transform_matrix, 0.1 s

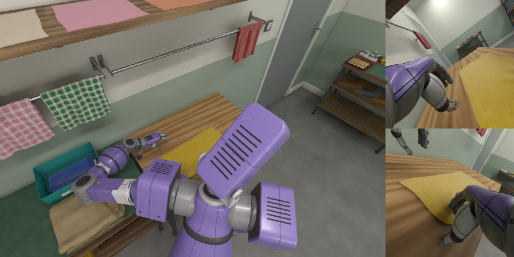R 266 196 32, 21 21 -95, 95 -25 16, 70, tips 15 4 124, 21 89 126, 4 89 125, -13 90 122. L 452 338 120, 38 -32 -87, -66 56 -50, 40, tips 15 -19 124, 21 -74 125, 4 -74 125, -13 -75 122. Base. Camera -181 26 1052, 64 13 -75, 22 -98 2
right matrix: 0.206 0.955 0.214 0.266 0.945 -0.251 0.209 0.196 0.254 0.159 -0.954 0.032; gripper: 0.070; thumb: 0.015 0.004 0.124; index: 0.021 0.089 0.126; middle: 0.004 0.089 0.125; ring: -0.013 0.090 0.122
left matrix: -0.650 -0.657 0.381 0.452 -0.760 0.564 -0.324 0.338 -0.002 -0.500 -0.866 0.120; gripper: 0.040; thumb: 0.015 -0.019 0.124; index: 0.021 -0.074 0.125; middle: 0.004 -0.074 0.125; ring: -0.013 -0.075 0.122
base: 0.000 0.000 0.000

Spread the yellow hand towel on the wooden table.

right matrix: 0.207 0.955 0.211 0.257 0.944 -0.252 0.214 0.196 0.257 0.155 -0.954 0.033; gripper: 0.071; index: 0.020 0.089 0.126; middle: 0.005 0.091 0.125; ring: -0.013 0.091 0.122
left ring: -0.013 -0.074 0.122
